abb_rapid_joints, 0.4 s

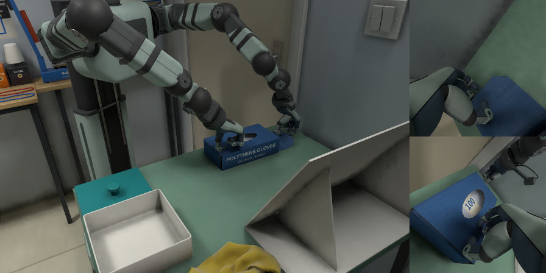R joints 113 22 35 97 5 -5 -70, 526 -63 51, 0 1 -100, 52 86 1, 14, tips 14 21 90, 14 58 91, 6 36 62, -8 34 56. L joints 100 -2 30 51 52 -28 31, 609 158 9, -17 -29 -94, -47 -82 34, 14, tips 14 -20 91, 14 -59 92, 5 -36 62, -8 -34 56. Torso joints 713. Base. Camera 895 -732 516, -49 72 -48, 84 55 -4
T_ROB_R: MoveAbsJ [113.0,22.0,34.9,97.0,5.3,-5.3,-70.3], vmax, fine, tool0;
T_ROB_R: g_MoveTo 13.7;
T_ROB_R: Set_thumb [14.3,20.8,90.3];
T_ROB_R: Set_index [14.1,57.9,91.4];
T_ROB_R: Set_middle [5.6,36.3,62.2];
T_ROB_R: Set_ring [-8.2,33.9,55.7];
T_ROB_L: MoveAbsJ [99.6,-2.0,29.7,51.5,52.4,-27.6,31.1], vmax, fine, tool0;
T_ROB_L: g_MoveTo 14.4;
T_ROB_L: Set_thumb [14.2,-20.5,90.9];
T_ROB_L: Set_index [14.1,-58.7,91.6];
T_ROB_L: Set_middle [5.3,-36.3,62.2];
T_ROB_L: Set_ring [-8.4,-33.6,55.7];
Set_torso [712.9];
Set_base [0.0,0.0,0.0];

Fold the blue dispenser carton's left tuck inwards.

T_ROB_R: MoveAbsJ [112.5,21.6,34.7,96.7,5.6,-5.3,-70.2], vmax, fine, tool0;
T_ROB_R: g_MoveTo 16.3;
T_ROB_R: Set_thumb [14.3,20.4,90.4];
T_ROB_R: Set_index [13.1,62.6,94.1];
T_ROB_R: Set_middle [5.6,36.3,62.3];
T_ROB_R: Set_ring [-8.2,33.9,55.8];
T_ROB_L: MoveAbsJ [99.8,-1.7,30.5,52.4,52.2,-27.3,31.5], vmax, fine, tool0;
T_ROB_L: g_MoveTo 8.7;
T_ROB_L: Set_thumb [14.2,-25.0,90.9];
T_ROB_L: Set_index [14.1,-54.2,91.6];
T_ROB_L: Set_middle [5.2,-36.3,62.2];
T_ROB_L: Set_ring [-8.3,-33.6,56.0];
